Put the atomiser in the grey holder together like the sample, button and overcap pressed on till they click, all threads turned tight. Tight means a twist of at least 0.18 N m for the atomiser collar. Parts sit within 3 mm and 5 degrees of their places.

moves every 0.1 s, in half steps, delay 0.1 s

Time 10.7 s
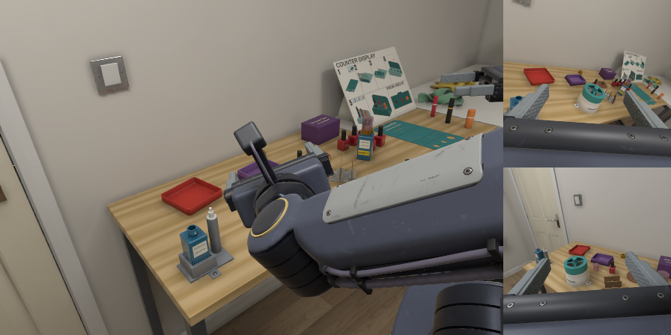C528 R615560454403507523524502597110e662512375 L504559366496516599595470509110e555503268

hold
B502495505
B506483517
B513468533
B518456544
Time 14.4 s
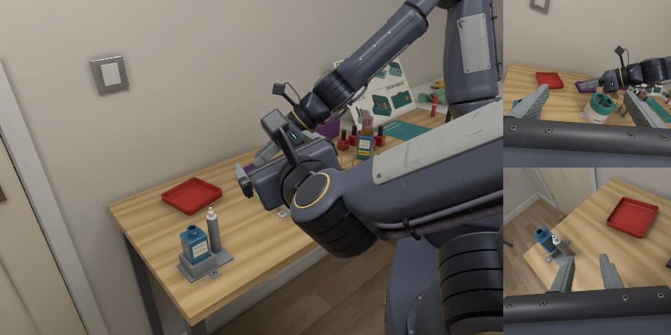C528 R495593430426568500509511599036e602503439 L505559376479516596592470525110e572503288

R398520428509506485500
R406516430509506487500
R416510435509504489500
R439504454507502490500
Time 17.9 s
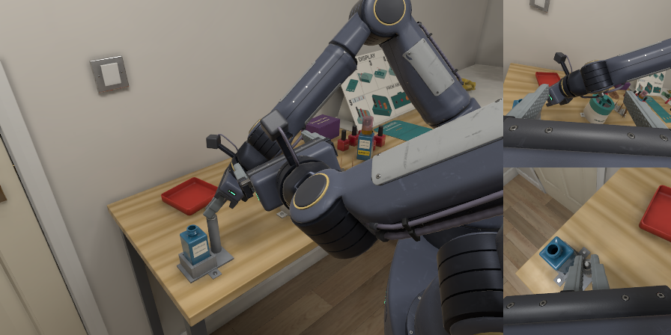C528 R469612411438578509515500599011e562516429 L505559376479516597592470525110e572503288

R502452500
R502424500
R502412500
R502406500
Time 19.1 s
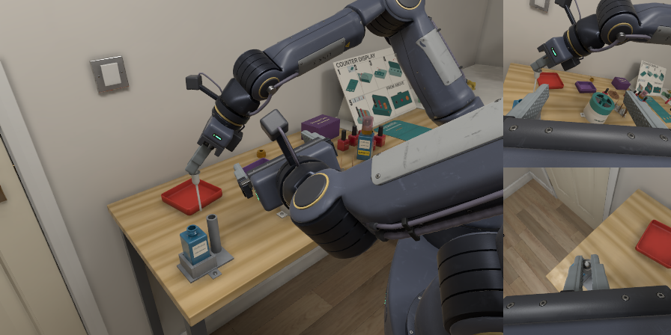C528 R463580404437578504506500600011e569513434 L505559376479516597592470525110e572503288

R487520477
R495512490500496502500
hold
R502498502500500500500
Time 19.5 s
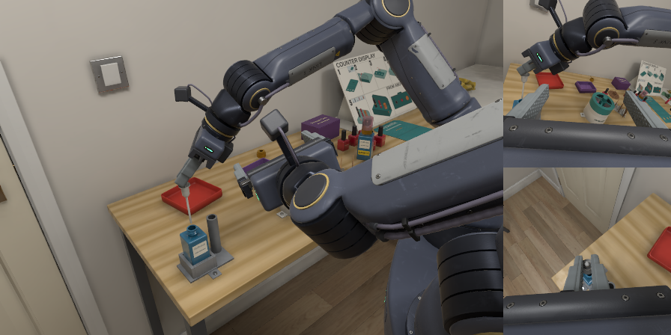C528 R459583399437577500500500600011e564516433 L505559376479516597592470525110e572503288

R504498500
hold
R504502500
R502518500
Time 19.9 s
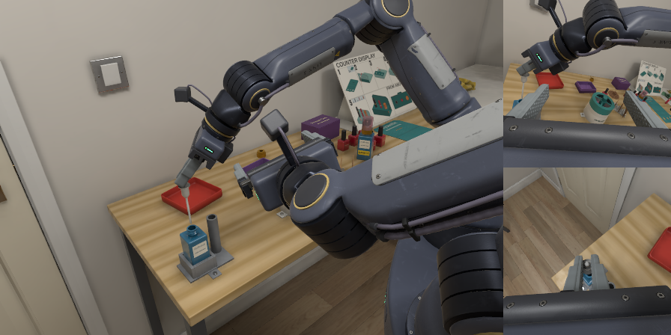C528 R460584399437577500500500600011e564516433 L505559376479516597592470525110e572503288

R502538498
R502560498
R504572498
R502574500
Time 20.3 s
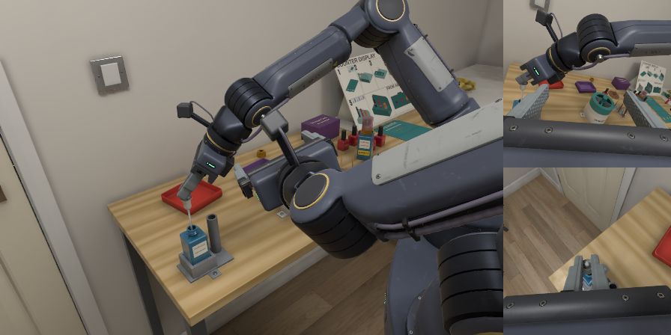C528 R460593399437577500500500600011e562517432 L505559376479516597592470525110e572503288

R502566500
R502552500
R504538500
R504524500
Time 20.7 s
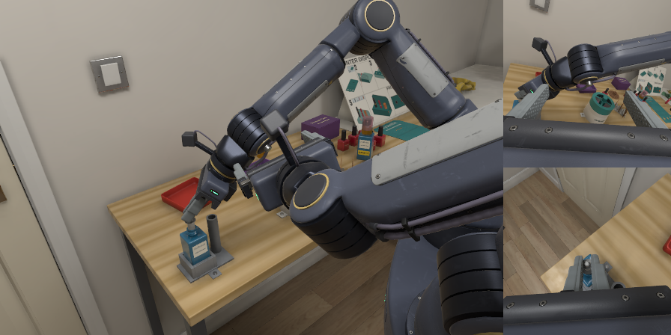C528 R459606399437577500500500600011e557520430 L505559376479516597592470525110e572503288

R504518500
R502510500
R502506500
hold
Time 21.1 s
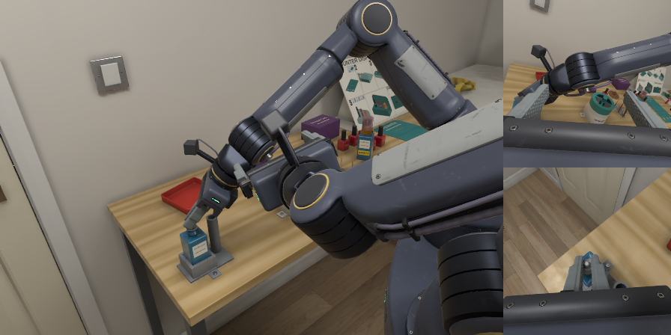C528 R460609399437577500500500600011e556521429 L505559376479516597592470525110e572503288

hold
hold
R502498500500500500525
hold
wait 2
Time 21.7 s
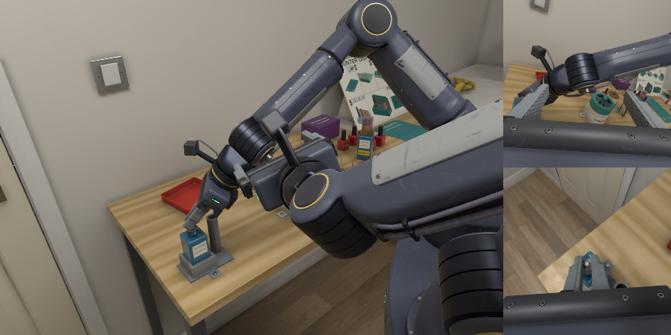C528 R460609399437577500500500600014e555521428 L505559376479516597592470525110e572503288

hold
hold
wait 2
R502476502500500500513
R504456508500502500500
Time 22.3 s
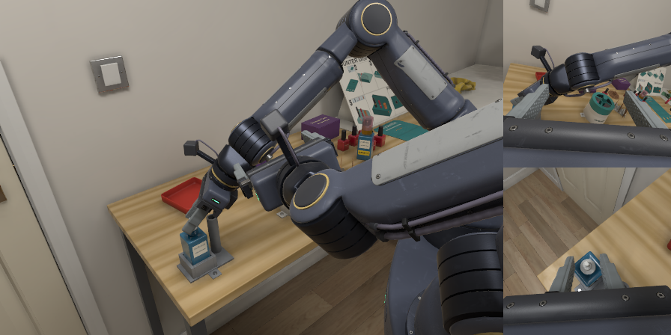C528 R460609399437577500500500600036e555521428 L505559376479516597592470525110e572503288

R510446539500506500500
R516454571500512500500
R522470607500518502500
R525488622500522502500
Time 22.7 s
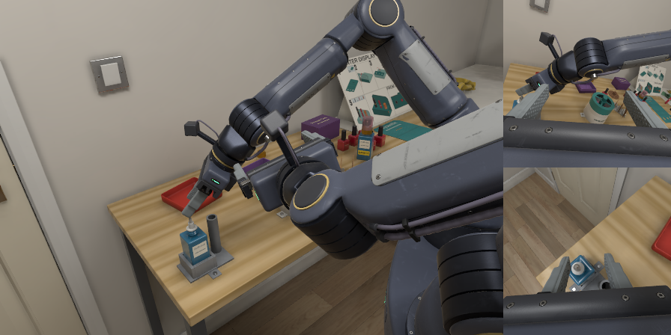C528 R461600406437577503505500600049e561518434 L505559376479516597592470525110e572503288

R526502630500524502500e536488530
R530510634500524500500e532492530
R530516630500522500500
R532520630500522500500
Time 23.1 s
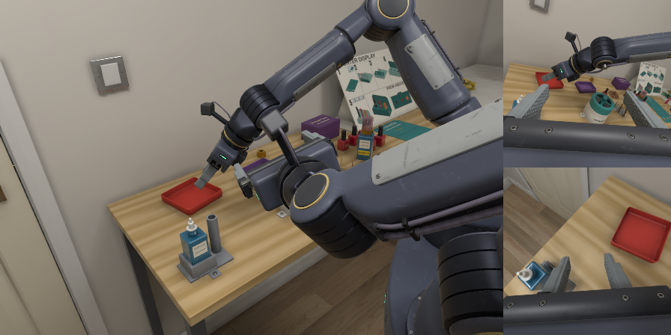C528 R467600435438577514522500597049e570516442 L505559376479516597592470525110e572503288

R532522628500524502500
R536524630502524502500
R538526627502522500500
R538526627502522500500
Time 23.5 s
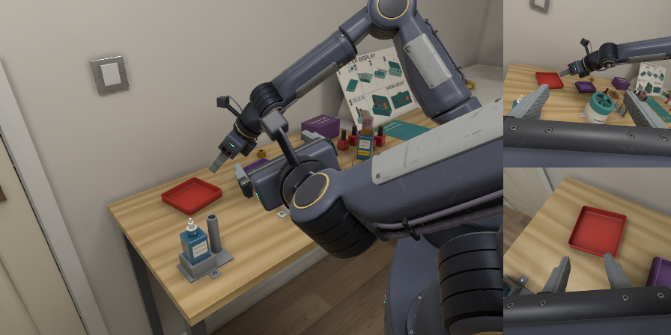C528 R472605458440576523536500593049e573517447 L505559376479516597592470525110e572503288

R539526625500522502500
R540528627500524502500
R543528623500522500500
R543528621502522500500
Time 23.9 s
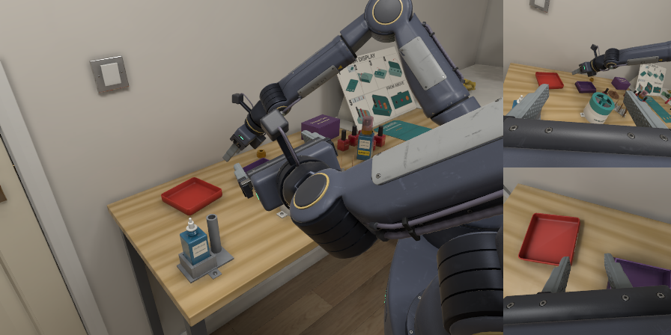C528 R480611485444576533550500586049e576520454 L505559376479516597592470525110e572503288

R545530623502522500500
R547530623502522502500
R549530621502522502500
R551528619502522502500
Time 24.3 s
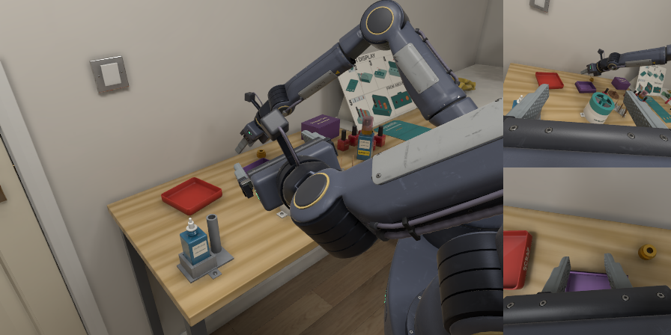C528 R489617510449576541563500578049e577526462 L505559376479516597592470525110e572503288

R547526611500522500500
R542522597500518500500e506538534
R530514568502512500500e501526520
R520506541502508500500
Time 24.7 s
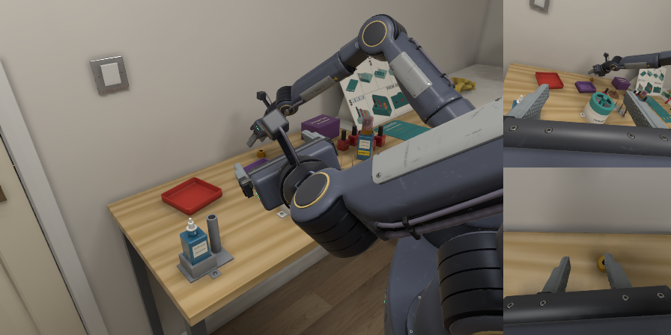C528 R499623533456576548574500567049e580534471 L505559376479516597592470525110e572503288

R511500519
hold
hold
hold
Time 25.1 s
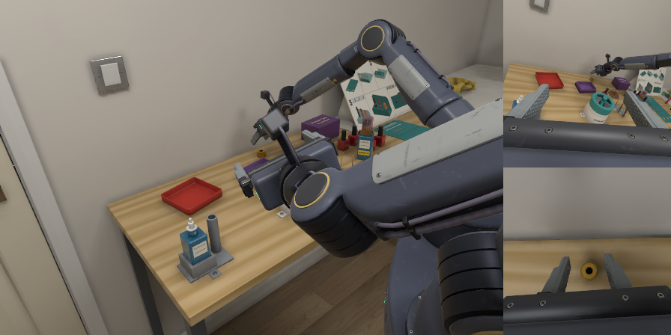C528 R501624539457575550576500565049e580536473 L505559376479516597592470525110e572503288

hold
hold
R500498496
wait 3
R502520500
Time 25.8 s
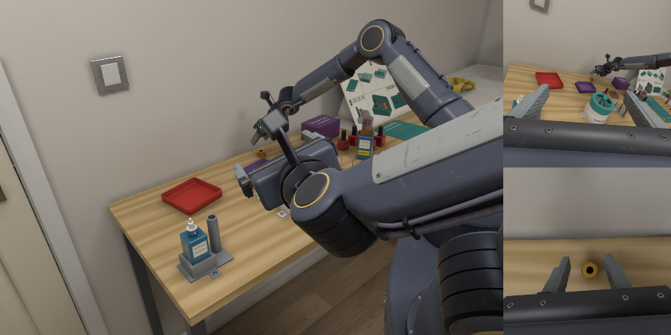C528 R501624538457575550576500565049e580536472 L505559376479516597592470525110e572503288

R504542500
R504556498
R502552498
R502540498
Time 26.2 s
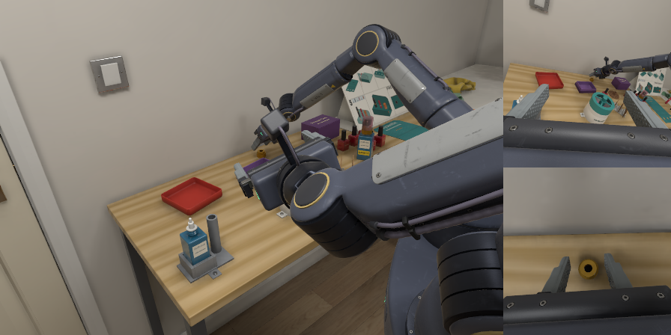C528 R501631539457575550576500565049e577539473 L505559376479516596592470525110e572503288

R502522500
R502506500
R502502498
hold
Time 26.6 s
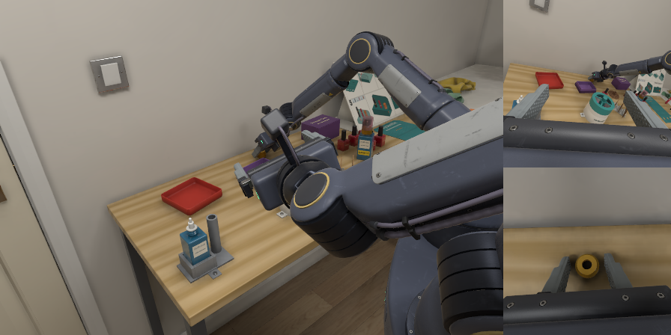C528 R502637539457575550576500565049e573542473 L505559376479516597592470525110e572503288

R500498498500500500474
hold
hold
hold
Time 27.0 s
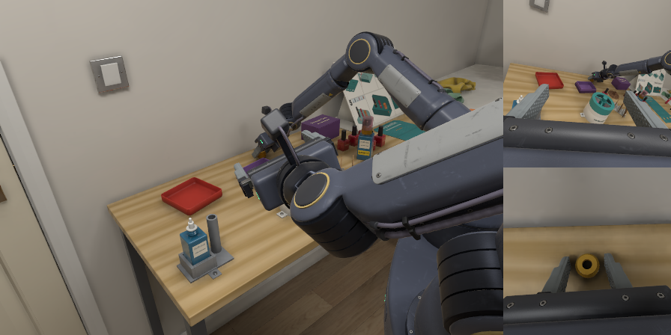C528 R502637539457575550576500565049e573542473 L505559376479516597592470525110e572503288

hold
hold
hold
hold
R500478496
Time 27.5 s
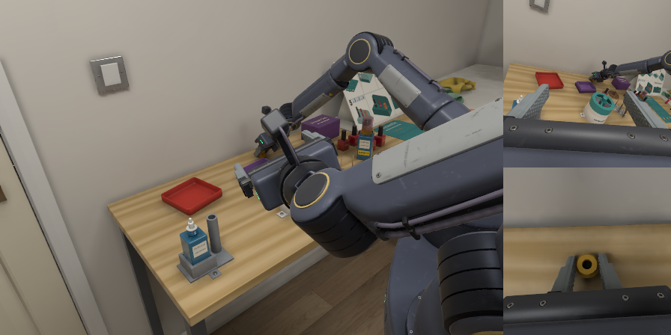C528 R502637539457575550576500565032e573542473 L505559376479516597592470525110e572503288

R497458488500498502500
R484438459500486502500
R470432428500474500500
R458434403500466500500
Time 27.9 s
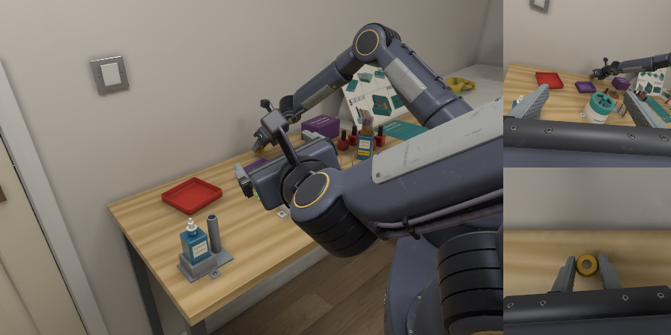C528 R499629533454575548572500569033e577537472 L505559376479516597592470525110e572503288

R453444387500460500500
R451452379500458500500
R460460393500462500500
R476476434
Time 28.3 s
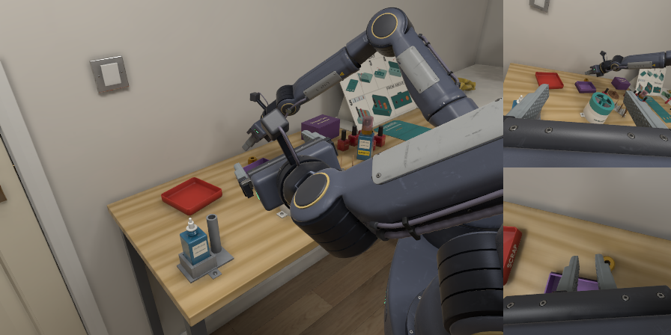C528 R490618511443575534551500586023e584530470 L505559376479516597592470525110e572503288

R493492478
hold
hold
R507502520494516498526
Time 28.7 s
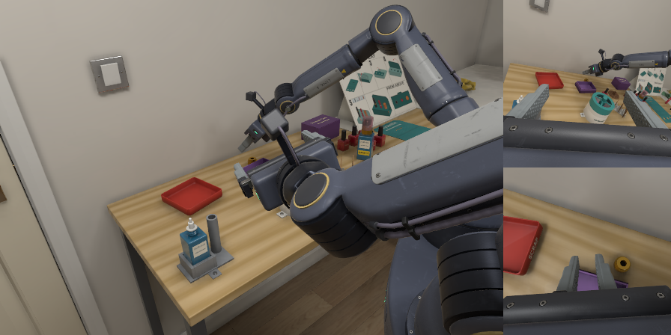C528 R488616506441575530545500589023e585529470 L505559376479516597592470525110e572503288

R513508547490532495500
R520520575492542496500
R527528588498540496500
R524532568502526496500
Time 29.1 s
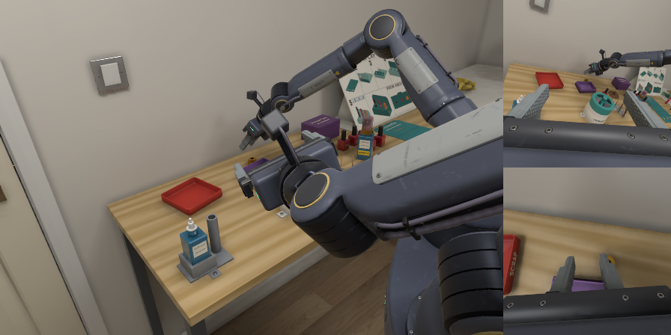C528 R490619517451578538564503577042e582531470 L505559376479516596592470525110e572503288

R518530537506512498500
R507520510
hold
hold
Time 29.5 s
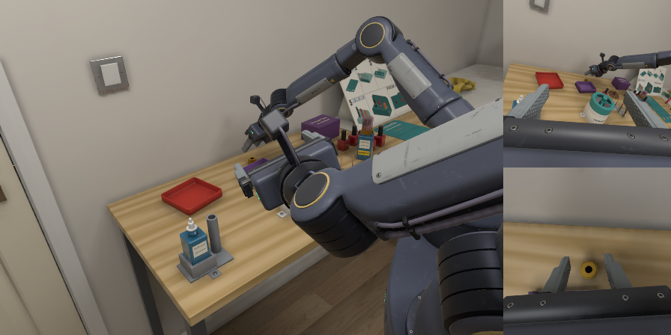C528 R493624524455577544570500571049e578534470 L505559376479516597592470525110e572503288

hold
hold
hold
R502498500
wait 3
R502520498
R502542498
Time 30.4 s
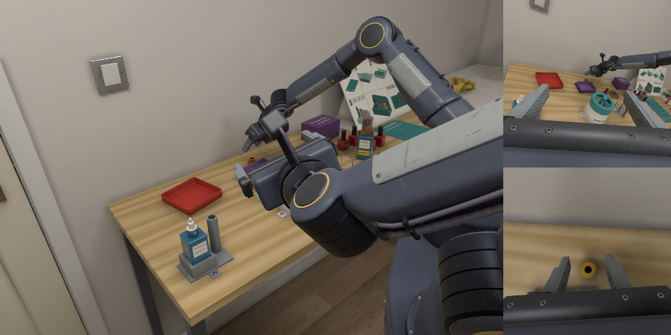C528 R493624525455577544570500571049e578534470 L505559376479516597592470525110e572503288

R500556496
R500550498
R500538496
R502522498
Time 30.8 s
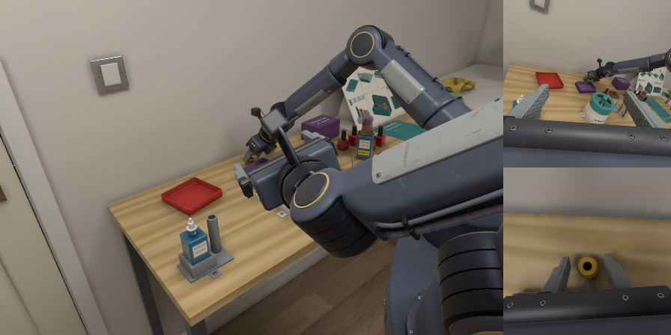C528 R493635524455578544570500571049e573538470 L505559376479516596592470525110e572503288

R502508498
hold
hold
R500498498500500500474
hold
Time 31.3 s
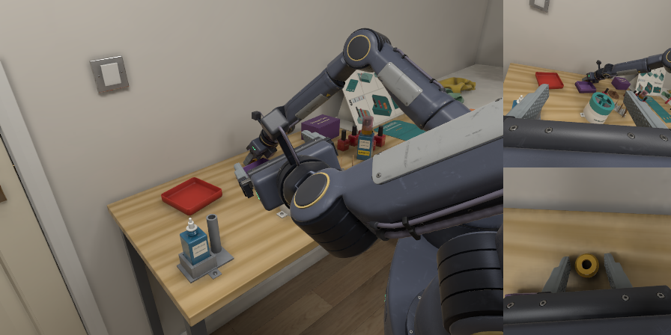C528 R493637524455577544570500571049e571540470 L505559376479516597592470525110e572503288

hold
R502498500
hold
hold
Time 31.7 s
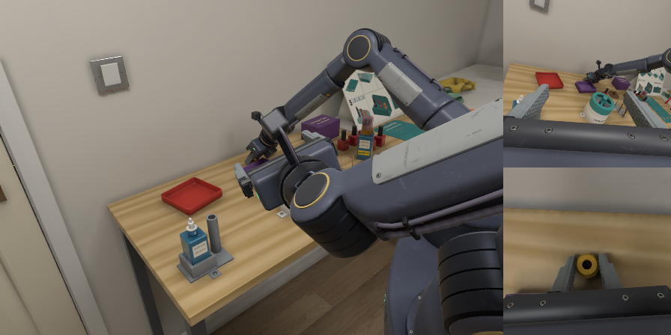C528 R493638524455578544570500571033e571540470 L505559376479516597592470525110e572503288

hold
hold
R500476496
R499452488500496500500
R490428461500486500500
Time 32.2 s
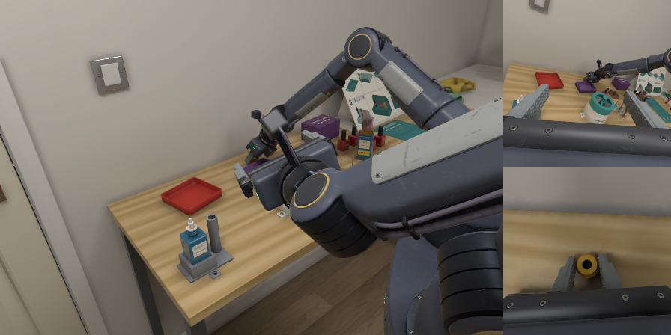C528 R493635524455577544570500571033e572539470 L505559376479516597592470525110e572503288

R480422431500476500500
R470422402500466500500
R467434386500462500500
R467446382500460500500
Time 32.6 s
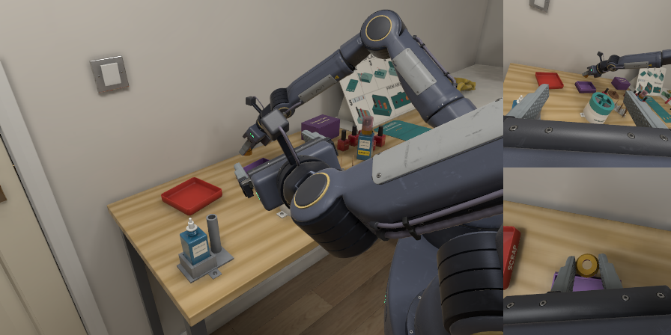C528 R488620509448577535556500583033e580531469 L505559376479516597592470525110e572503288

R465450378498458500500
R465454376498456500500
R468458374500456500500
R468462374500456502500
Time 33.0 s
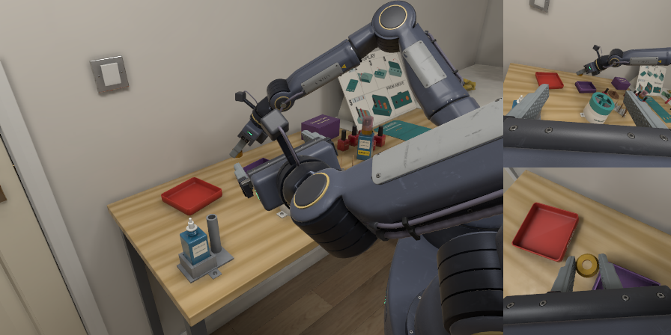C528 R481610484440578518529500596033e585527467 L505559376479516597592470525110e572503288

R468464372500456502500e492502498
R470468374498458500500
R468468370498456500500
R468470370500456500500
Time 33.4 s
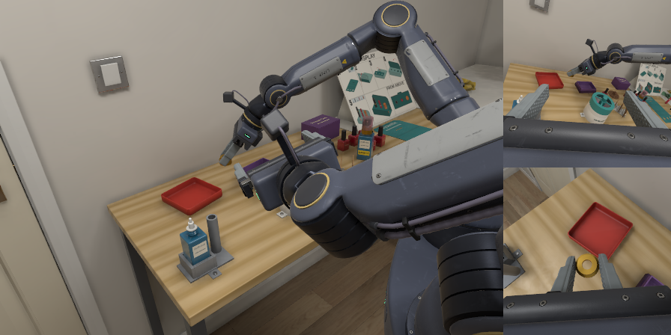C528 R474603458437578499499500600033e584527467 L505559376479516597592470525110e572504288

R470474368500456500500
R470476370500456500500
R472480374498456500500
R473484378498458500500
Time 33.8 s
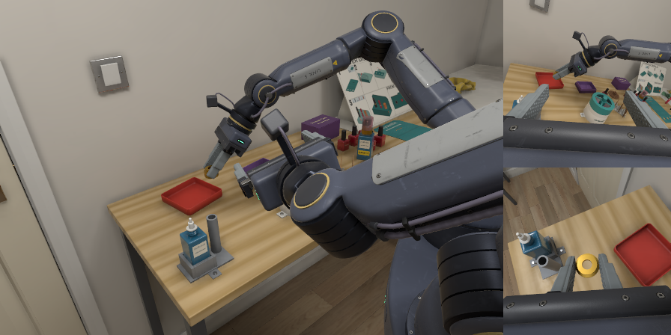C528 R467598429441578477464500593033e573533467 L505559376479516597592470525110e572504288

R477486386500462502500
R480490401500466502500
R483496413500470500500
R486502427500476500500
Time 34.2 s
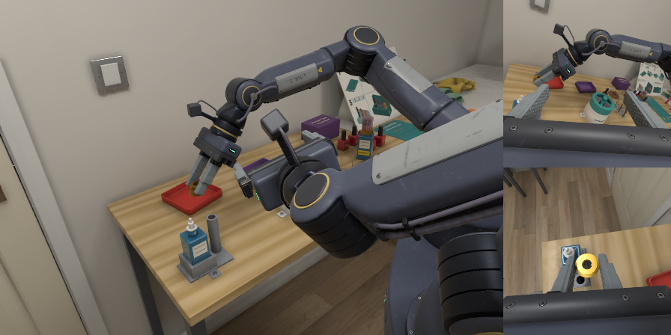C528 R463596409448578465444500583033e565538464 L505559376479516597592470525110e572504288

R490508435500478500500
R493520457500486502500
R497532476498492502500
R500536492
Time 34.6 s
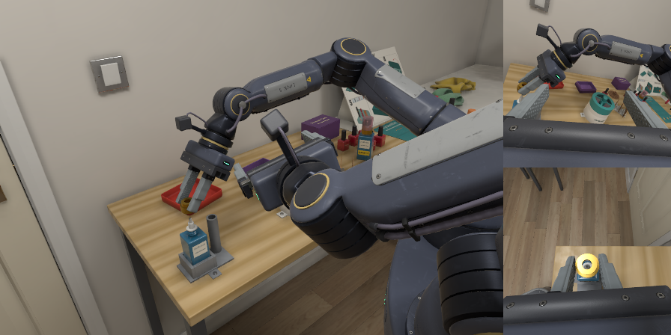C528 R460599398453578458433500574033e556544460 L505559376479516597592470525110e572504288

R502534498
R502530500
R502524500e494504498
R502516500
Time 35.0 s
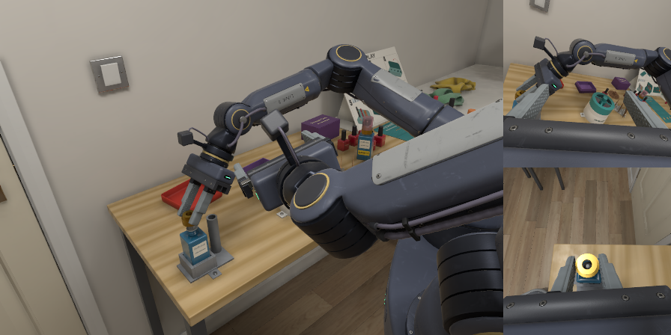C528 R460606397453577457433500574033e555547461 L505559376479516597592470525110e572504288

R502512500502500500500
hold
hold
hold
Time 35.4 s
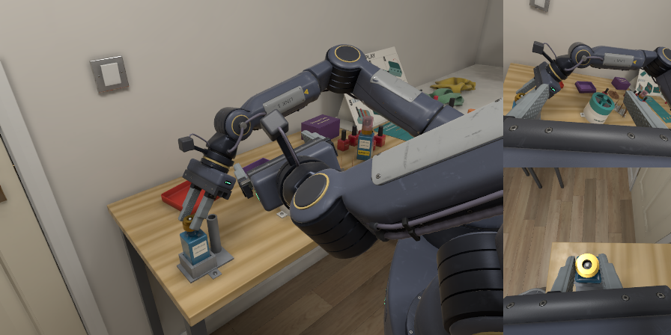C528 R460609397453578458433500574033e554547461 L505559376479516597592470525110e572503288

hold
hold
R502498502
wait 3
R502500500500504500500
R502502500500512500500
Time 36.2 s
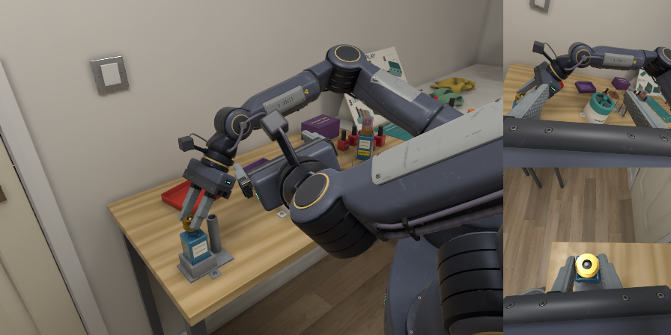C528 R460609398453578458433500574033e554547461 L505559376479516597592470525110e572503288

R502504500500518500500
R504504500500520500500
R502502500500522500500
R502502502500522500500
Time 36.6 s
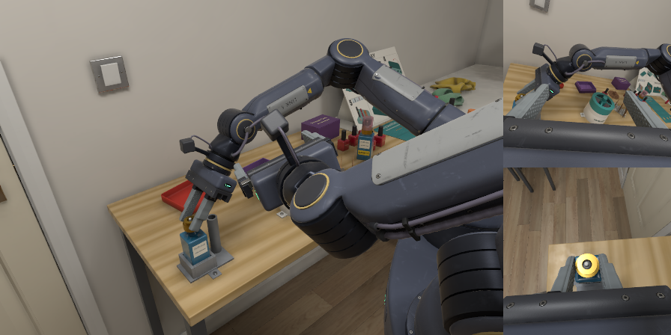C528 R460610398449578463441500581033e555543459 L505559376479516597592470525110e572503288

R500500500500520500500
R502500500500518500500
R502500500500512500500
hold
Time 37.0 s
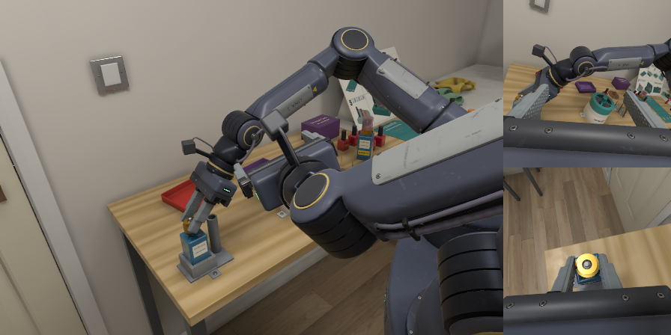C528 R460610398444578471453500588033e555537453 L505559376479516597592470525110e572503288

hold
hold
R502500500
R502502500500500500515
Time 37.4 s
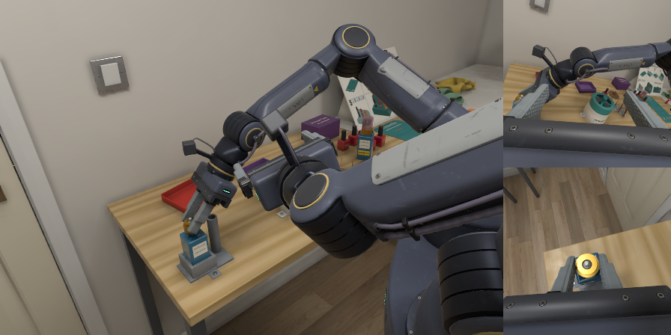C528 R460611398444578472455500589033e555536452 L505559376479516597592470525110e572503288

R502502500
hold
hold
hold
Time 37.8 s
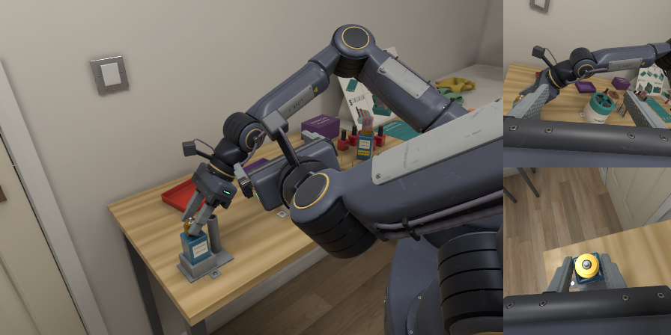C528 R460611398444578472455500590048e555536452 L505559376479516597592470525110e572503288

hold
R502498500502500498500
R502500500507500488500
R504502500514500473500
R506504502523498455500
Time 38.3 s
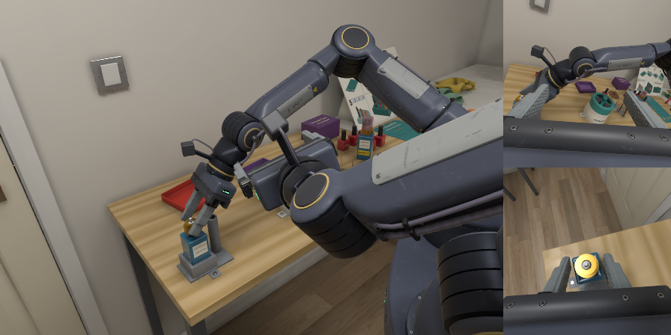C528 R460611398446580473455500590048e554536452 L505559376479516597592470525110e572503288

R508504502529492444500
R510502501533472446500
R510502501533450452500
R508502502528430466500
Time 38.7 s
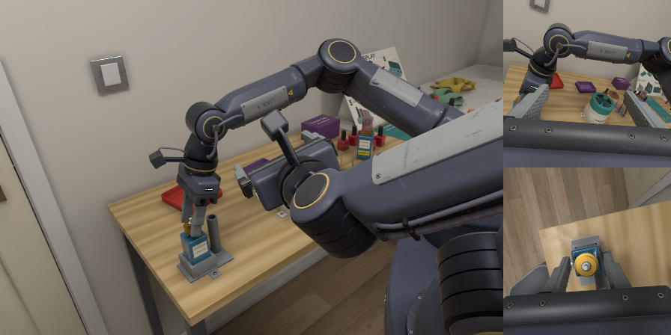C528 R461612399479597488448500585048e543542439 L505559376479516596592470525110e572503288

R508502500523414477500
R506500502515406491500
R504498502506400498500
R502498504502400500500
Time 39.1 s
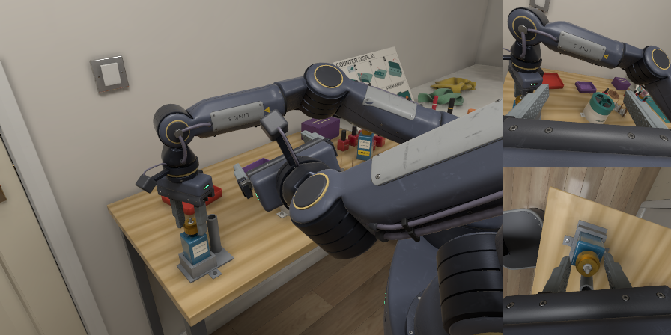C528 R462612398500600499410501543048e535551427 L505559376479516597592470525110e572503288

R502498502500398502500
R502500500500400502500
R502498502500400502500
R502498500500400500500
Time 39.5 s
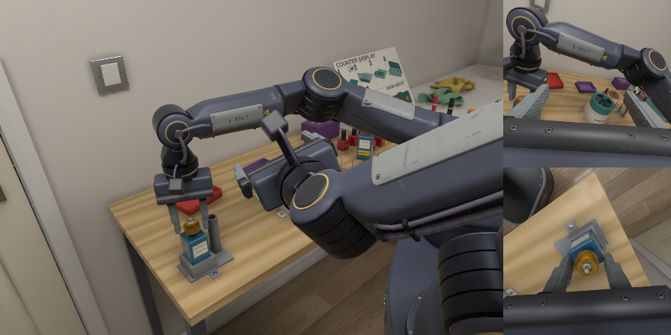C528 R461612399500600500403500474048e534553428 L505559376479516597592470525110e572503288

R504498502500400500500e498504500
R504500500500400500500
R502498500500400502500
R502498500500406500500
